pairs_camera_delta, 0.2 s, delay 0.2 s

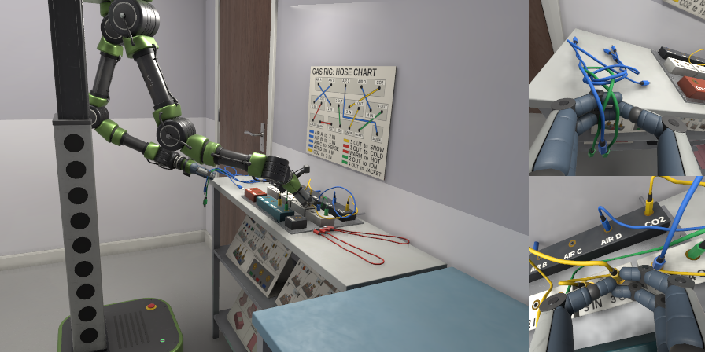R 157 92 1444, 62 63 46, 23 41 -88, 0, tips 0 -9 128, 12 12 131, -12 -1 129. L -217 3 1791, 87 37 32, 32 5 -95, 0, tips 0 3 129, 12 -2 131, -12 -3 130. Base. Camera 1334, 3 -97 -24

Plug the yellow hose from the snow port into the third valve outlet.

R: position x=+0 y=+2 z=+1 rotation rx=+0.0 ry=-0.1 rz=+0.2 thumb thumb_x=+0 thumb_y=+11 thumb_z=-7 index index_x=+0 index_y=-11 index_z=-6 middle middle_x=+0 middle_y=-5 middle_z=-3 | L: position x=+0 y=+0 z=+0 thumb thumb_x=+0 thumb_y=-6 thumb_z=-4 index index_x=+0 index_y=+5 index_z=-3 middle middle_x=+0 middle_y=+5 middle_z=-3 | base forward=+0 left=+0 turn_left=+0.0
